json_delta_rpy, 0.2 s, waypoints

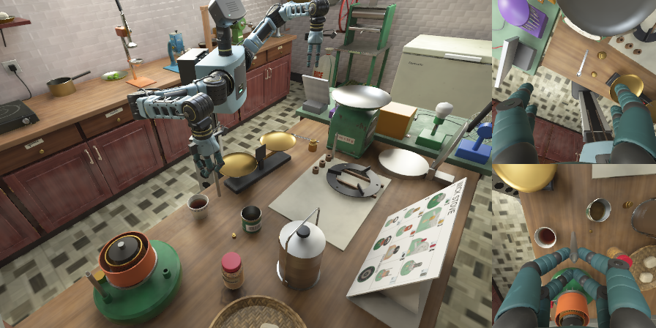R 151 -560 283, 2 1 -100, 85 -52 1, 6, tips 19 -11 130, 19 11 130, -19 4 131, -19 -6 131. L 435 183 418, 0 0 -100, 0 -100 0, 112, tips 19 66 131, 19 -66 131, -19 -66 131, -19 66 131. Base. Camera 449 -1170 815, -22 76 -61, 97 24 -5

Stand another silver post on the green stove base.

{"right": {"position": {"x": -71.6, "y": -64.7, "z": -1.4}, "rotation": {"roll": -0.7, "pitch": 0.2, "yaw": -3.0}, "grip": 0.00, "thumb": {"thumb_x": 0.0, "thumb_y": 13.7, "thumb_z": -6.3}, "index": {"index_x": 0.0, "index_y": -21.3, "index_z": -10.7}, "middle": {"middle_x": 0.0, "middle_y": -22.4, "middle_z": -13.5}, "ring": {"ring_x": 0.0, "ring_y": 21.5, "ring_z": -12.6}}, "left": {"position": {"x": -0.2, "y": -0.2, "z": 0.2}}, "base": {"forward": -0.1, "left": -0.3, "turn_left": 0.0}}
